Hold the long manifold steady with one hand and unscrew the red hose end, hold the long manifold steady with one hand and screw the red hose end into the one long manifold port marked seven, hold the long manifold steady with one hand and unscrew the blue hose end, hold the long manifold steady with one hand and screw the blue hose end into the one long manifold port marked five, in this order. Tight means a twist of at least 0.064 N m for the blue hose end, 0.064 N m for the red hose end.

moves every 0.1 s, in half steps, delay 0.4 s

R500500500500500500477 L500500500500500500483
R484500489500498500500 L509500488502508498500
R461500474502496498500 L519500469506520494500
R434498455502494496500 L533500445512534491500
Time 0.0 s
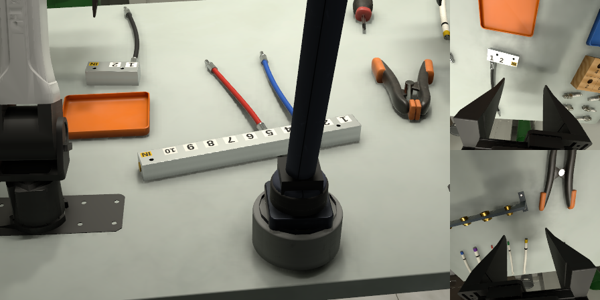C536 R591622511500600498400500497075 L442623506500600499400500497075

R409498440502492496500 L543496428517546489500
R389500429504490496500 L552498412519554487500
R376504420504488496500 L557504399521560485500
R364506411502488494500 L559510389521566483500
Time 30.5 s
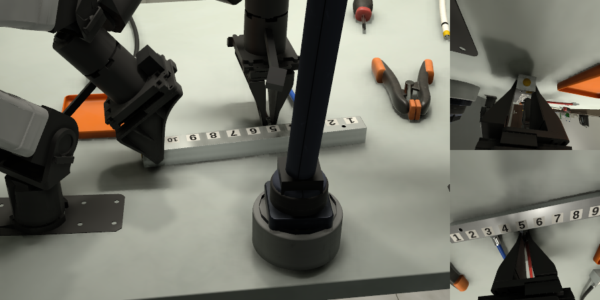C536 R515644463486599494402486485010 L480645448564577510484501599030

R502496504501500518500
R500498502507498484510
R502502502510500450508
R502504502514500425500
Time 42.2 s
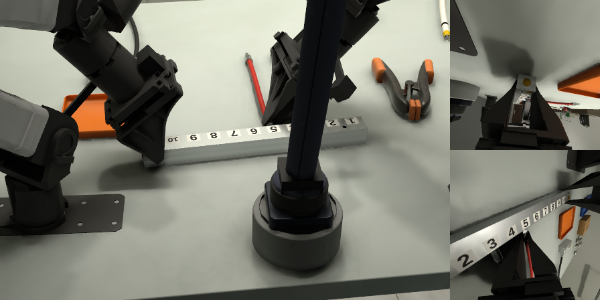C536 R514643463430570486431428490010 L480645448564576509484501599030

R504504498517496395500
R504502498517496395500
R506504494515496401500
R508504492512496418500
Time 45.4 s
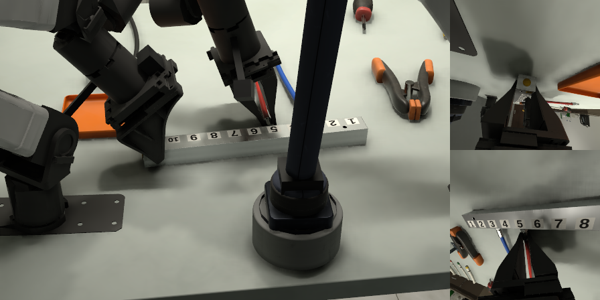C536 R516644463526597499405526484011 L480645448564576510485501599030

R500494502489500600500
R500494502492500580500
R502496504495502556500
R502498504499500518500
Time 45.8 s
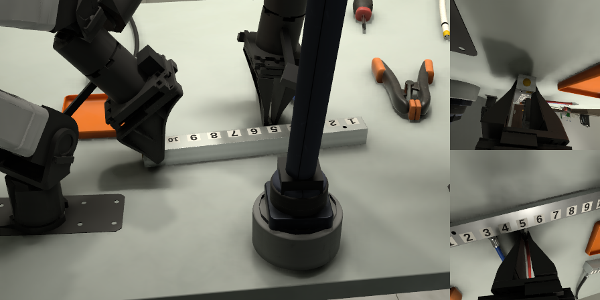C536 R515644463471595492406470486010 L480645448564576509485501599030

R500500500505498484510
R500504502510498450508
R500506500512498424500
R500508498514498407500
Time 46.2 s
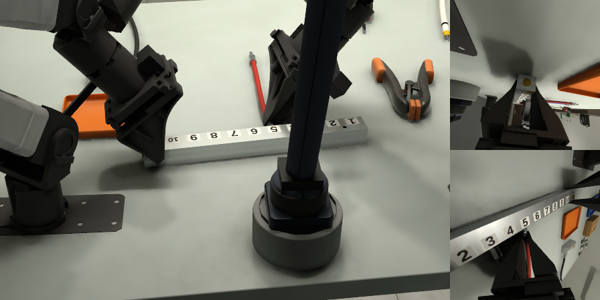C536 R515643463433573487428432490010 L480645448564576509485501599030

R504508494515498395500
R506508492515496393500
R508504492515496399500
R506502494512496418500
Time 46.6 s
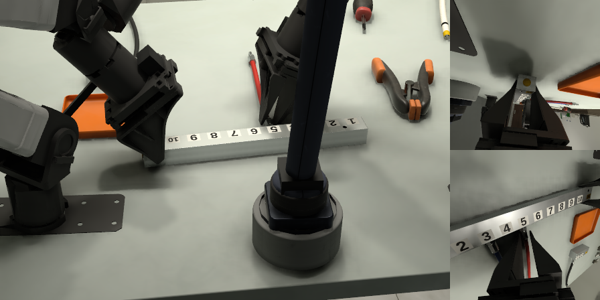C536 R514644463457590490411456486018 L480645448564576510485501599030

R506500496509498442500
R502498498503500480500
R500496500497502516489
R496496500492502550500
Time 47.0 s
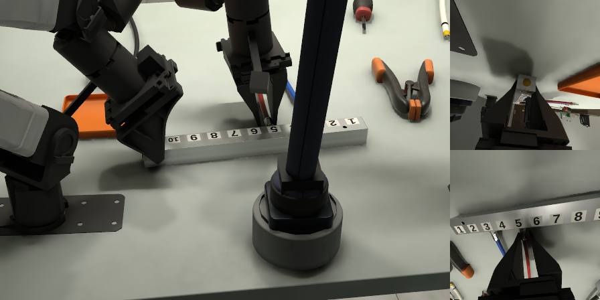C536 R515645463516599499403515484018 L480645448564576509485501599030

R490496500488502578500
R492496502487500598500
R494494502487500607496
R498492502487500607500
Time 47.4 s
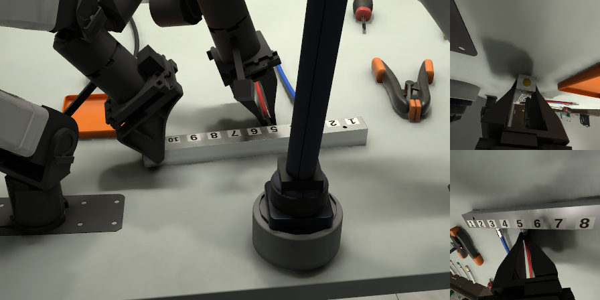C536 R516644463526597500405525484010 L480645448564576509485501599030

R500492502489500600500
R500494502492502580500
R500496502493502558500
R502498504496502534500
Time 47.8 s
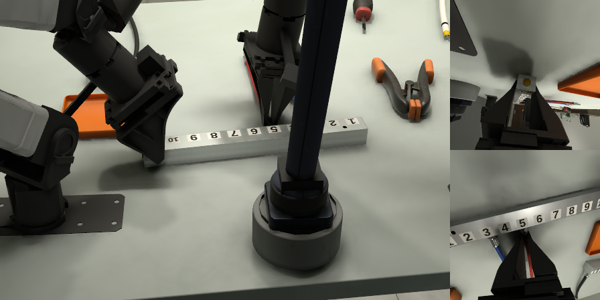C536 R515644463471595492406470486010 L480645448564576509485501599030

R502498504
hold
hold
hold
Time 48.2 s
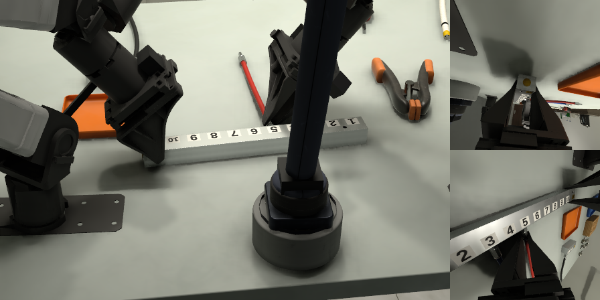C536 R515643463433573486428431490010 L480645448564576509485501599030

R498498500507500488510
R498496498509498470508
R500502500511500444500
R500506498512498422500
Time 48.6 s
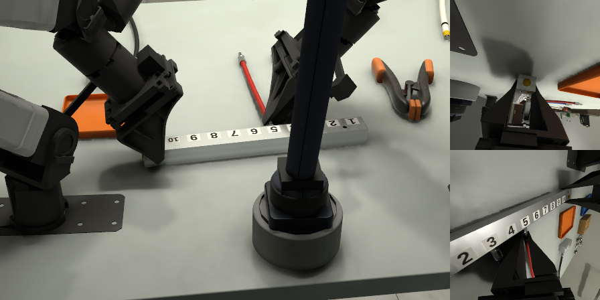C536 R515643463430570486431429491010 L480645448564576509485501599030

R500510496513498404500
R504512492515496393500
R506508492515496393500
R508506492515496401500
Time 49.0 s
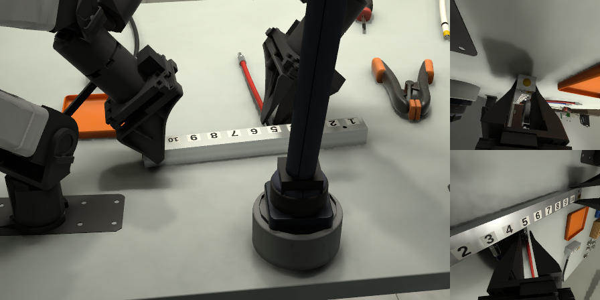C536 R514643463446583489418445488018 L480645448564576509485501599030

R508502494512498418500
R506500494509498442500
R502498498503500480500
R500496500495500516489
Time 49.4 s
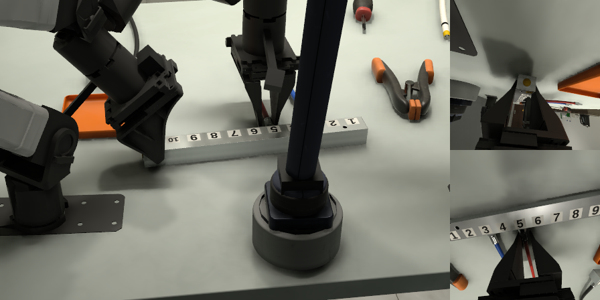C536 R514645463495600496401494484018 L480645448564576509485501599030

R496496500492502550500
R492496502488502578500
R492496504487500598500
R494494504487500607496
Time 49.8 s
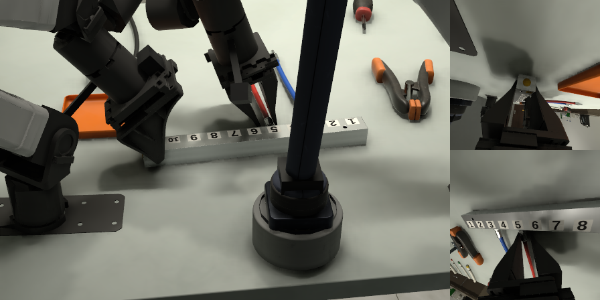C536 R516645463530595501406530484016 L480645448564576509485501599030

R498492504489500608500
R502490504489500600500
R502492504492500580500
R502494504495502556500
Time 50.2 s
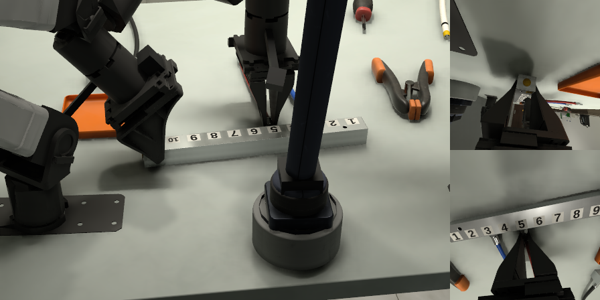C536 R515644463487599494402486486010 L480645448564576509485501599030

R502496504501500520500
R500500502507498484510
R502502502510500450508
R500504502514500425500
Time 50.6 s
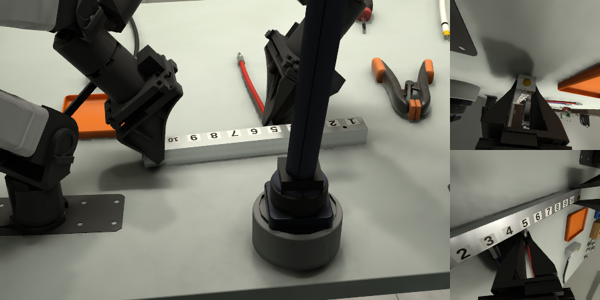C536 R515643463437577487424436490010 L480645448564576509485501599030

R500508498515498405500
R504510494515496395500
R506508490515496393500
R506504490515496399500
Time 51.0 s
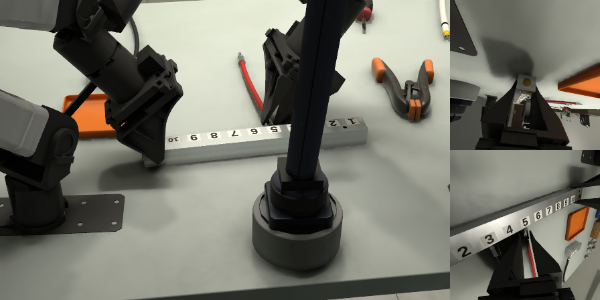C536 R514643463446583489418445488018 L480645448564576509485501599030

R506502492512496418500
R506500496509498442500
R502498498501500482500
R500494500495502516489
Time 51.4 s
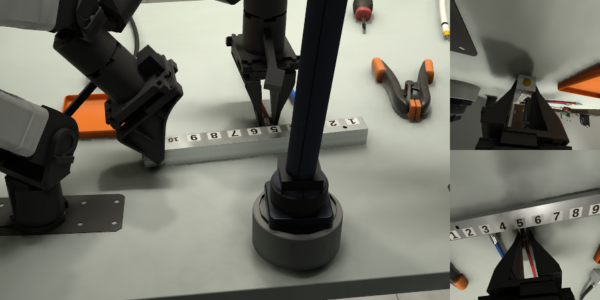C536 R514645463502600497401502484018 L480645448564576509485501599030

R496496498492502550500
R492496500488502578500
R492494502487500598500
R494492502487500609496 L496506500
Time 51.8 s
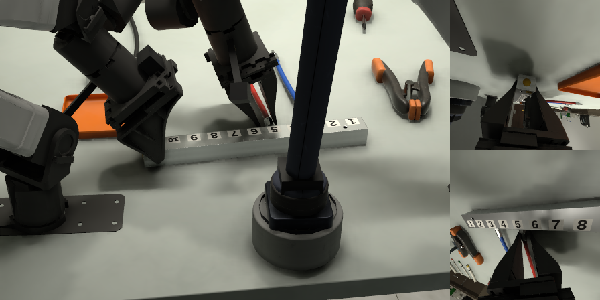C536 R516645463530595501406530484016 L480645448564576509485501599030

R498492502487500607500
R500492502489500600500
R502492502492502580500
R502494502495502556500
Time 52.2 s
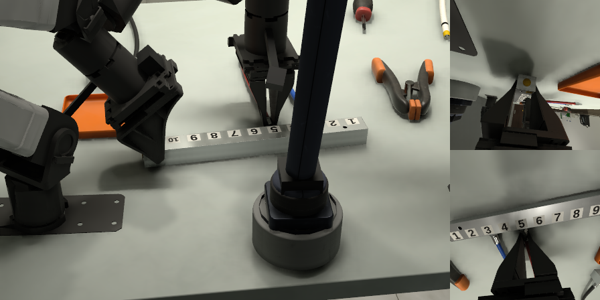C536 R515644463487599494402486486010 L480645448564576509485501599030

R502496502501500520500
R500500500505498484510
R502502502508498450508
R502504500512498424500
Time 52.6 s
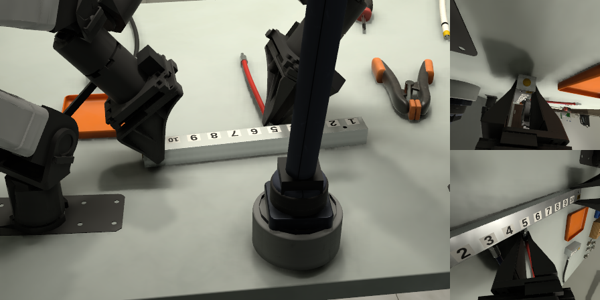C536 R515643463437577488424436489010 L480645448564576509485501599030

R502508498515498405500
R504510492515496395500
R506508492515496393500
R506506492515496399500
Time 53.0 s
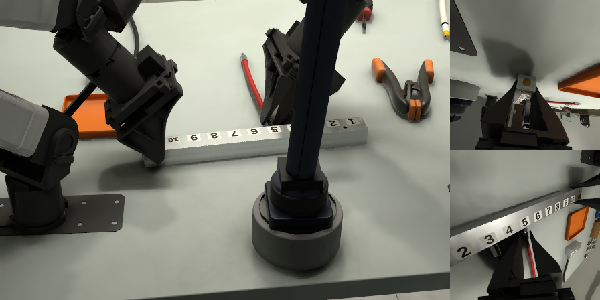C536 R514643463446583489418445488018 L480645448564576509485501599030

R506502494512496418500
R506500494509498442500
R502498496503500480500
R500496500495500516489
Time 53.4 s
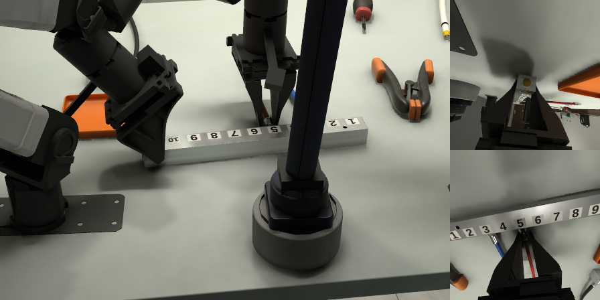C536 R514645463494600496401494484018 L480645448564576509485501599030

R496498500492502550500
R490498502488502578500
R492496504487502598500
R494494504487500609496
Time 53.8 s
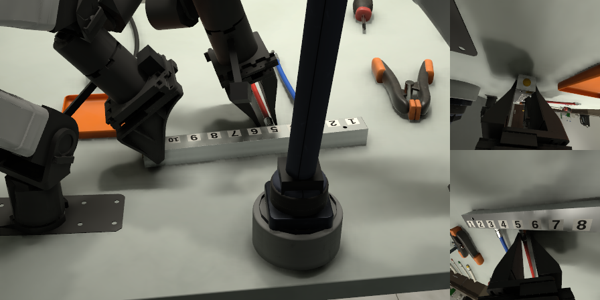C536 R516645463531595501406531484018 L480644448564576510485501599030

R498492504489500610500
R500492504489500600500
R502494504492502580500
R502496506495502558500
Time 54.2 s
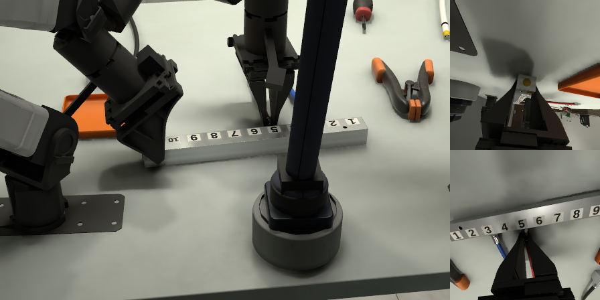C536 R515644463487599494402486486010 L480645448564576509485501599030

R502496506498502534500
hold
hold
hold
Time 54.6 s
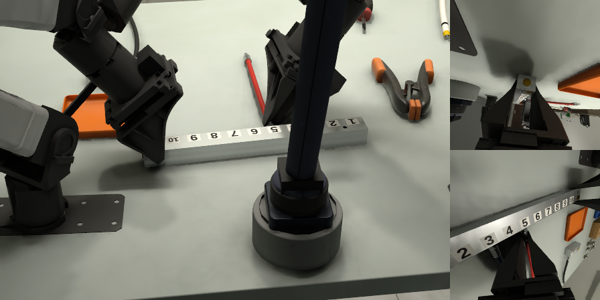C536 R515643463437576487424436490010 L480645448564576509485501599030

hold
R502498504507500486510
R500498502509500470508
R502502502511500442500
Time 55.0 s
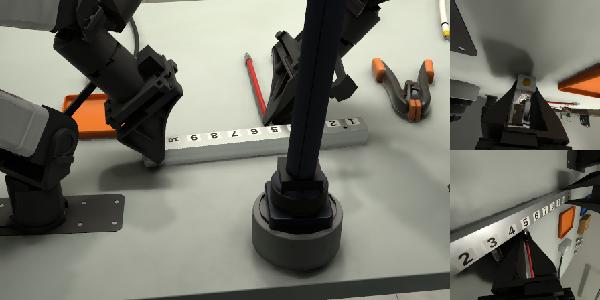C536 R515643463430570486431428491010 L480645448564576509485501599030

R500504498512498422500
R498508496513496404500
R502510494515496393500
R504508492515496393500
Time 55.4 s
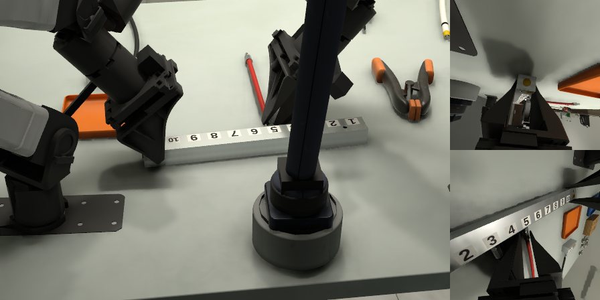C536 R515643463437577488424436489018 L480645448564576509485501599030

R506506492515496399500
R506504492512496418500
R506502494509498442500
R502498498503500480500
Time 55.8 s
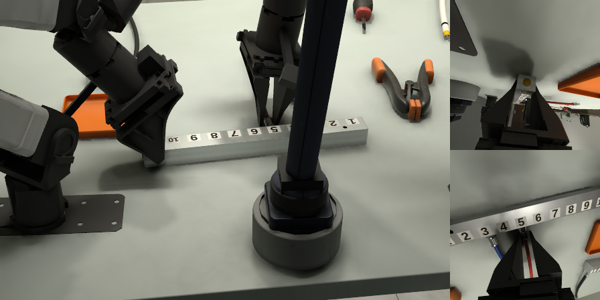C536 R514644463487599495402486485018 L480645448564576509485501599030

R498496500495500516489
R496496500492500550500
R496496500488502578500
R492494502487502600500
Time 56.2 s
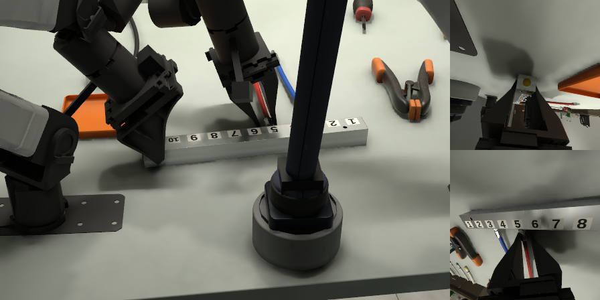C536 R515645463531595501406530484018 L480645448564576509485501599030

R494492502487500609500
R498490502489500610496
R502490502489500602500
R502492504492502580500
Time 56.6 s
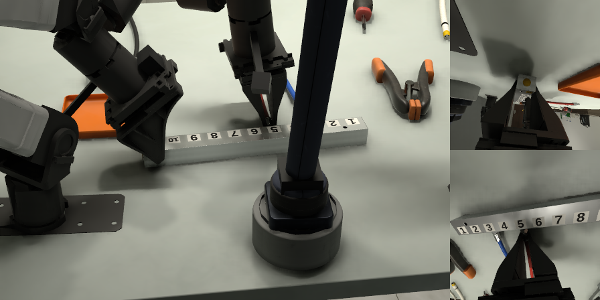C536 R516644463503600496401502485010 L480645448564576509485501599030

R504494504495502554500
R502496502501500518504
R502498500505498484510
R502502502510498450508
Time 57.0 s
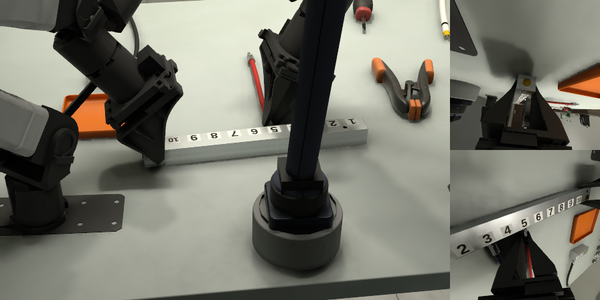C536 R515644463444582489419443489010 L480645448564576509485501599030

R498502500512498426500
R498506496514496407500
R502508494515496395500
R506508492515496393500
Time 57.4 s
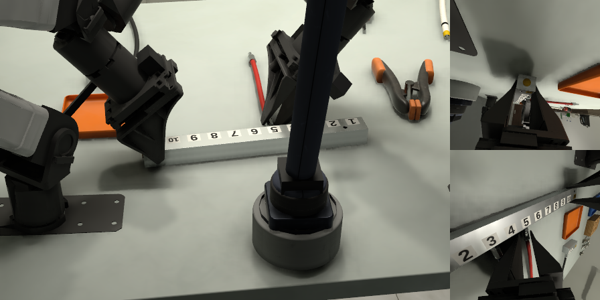C536 R515643463438577488423437489020 L480645448564576509485501599030

R506506494515496399500
R508504494512498418500
R506502496509498442500
R502500498503500480500
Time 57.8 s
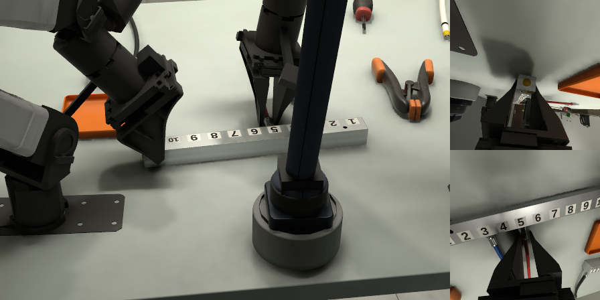C536 R514644463487599495402486485018 L480645448564576509485501599030

R498496500495500516489
R496496500492500550500
R492498502488502578500
R492496502487502600500
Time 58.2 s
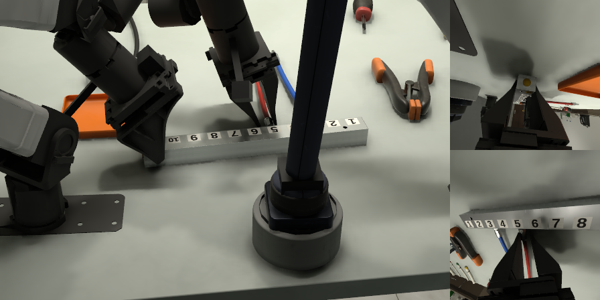C536 R515645463531595501406530484018 L480644448564576509485501599030

R496494504487502607496
R498494504489500608500
R502494504489500600500
R502494504492502580500
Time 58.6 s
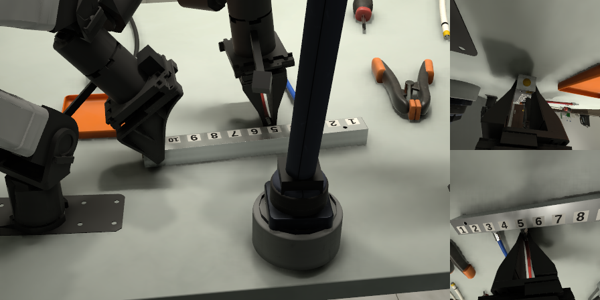C536 R516644463502600496401502485010 L480645448564576509485501599030

R502496504495502556500
R502498502501500518500
R500500500505498484510
R502504502510500450508
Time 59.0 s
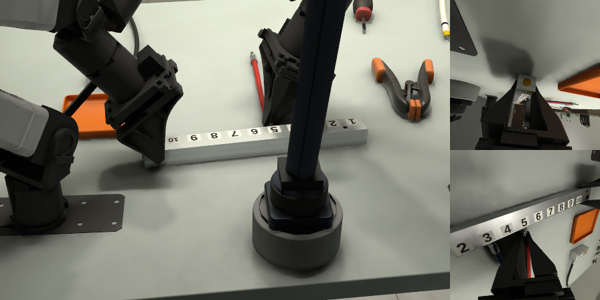C536 R515643463444582488419443489010 L480645448564576509485501599030

R502506500512500424500
R500508496515498405500
R502508494515496393500
R506506492515496393500
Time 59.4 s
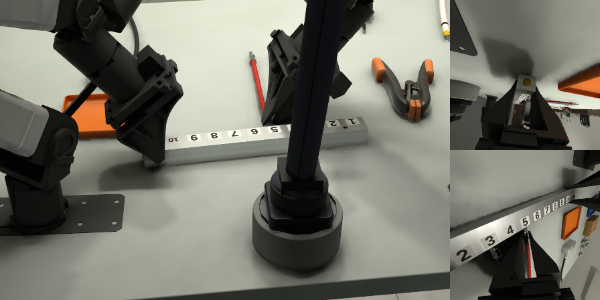C536 R515643463437577487424436489019 L480645448564576509485501599030

R508504492515496401500
R508504492512496418500
R504502496509498442500
R502500498503498480500
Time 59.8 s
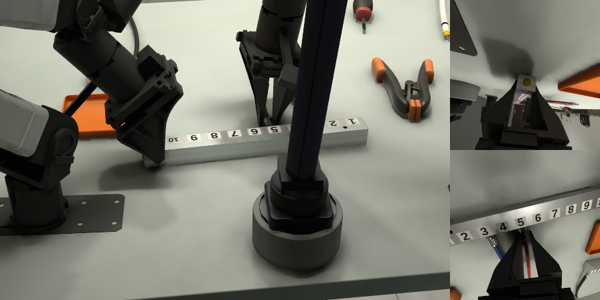C536 R514645463487599495402486485018 L480644448564576509485501599030

R498496500495500516489
R496496500492502550500
R490498502488504578500
R492496502487502600500
